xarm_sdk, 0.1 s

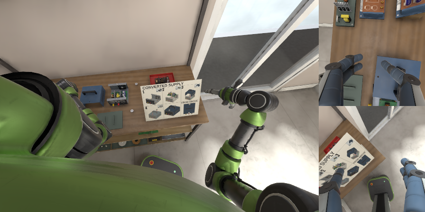R 523 -161 1239, 42 6 -91, -18 -97 -14, 126, tips 0 -75 146, 12 74 147, -12 74 147. L 323 742 1033, -22 27 -94, 89 45 -7, 41, tips 0 30 145, 12 -29 147, -12 -29 146. Base. Camera 93 23 1824, 43 15 -89, 33 -94 0
right.set_servo_cartesian([522.5, -161.3, 1238.6, -171.0, -23.5, -14.2])
right.set_gripper_position(850)
right.move_thumb(0.0, -74.9, 145.6)
right.move_index(11.5, 73.7, 146.7)
right.move_middle(-11.5, 73.7, 146.7)
left.set_servo_cartesian([322.5, 741.6, 1032.9, -175.6, -20.0, 115.3])
left.set_gripper_position(279)
left.move_thumb(0.0, 29.8, 145.1)
left.move_index(11.5, -28.8, 147.1)
left.move_middle(-11.5, -28.5, 146.2)
base.move(0.0, 0.0, 0.0)

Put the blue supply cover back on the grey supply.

right.set_servo_cartesian([521.4, -160.9, 1239.2, -170.9, -23.4, -14.2])
right.move_index(11.5, 73.6, 146.8)
right.move_middle(-11.5, 73.6, 146.8)
left.set_servo_cartesian([322.0, 741.6, 1033.8, -175.6, -20.0, 115.2])
left.move_thumb(0.0, 30.3, 145.0)
left.move_index(11.5, -28.7, 147.1)
left.move_middle(-11.5, -28.9, 146.2)
base.move(4.3, -0.5, 0.0)
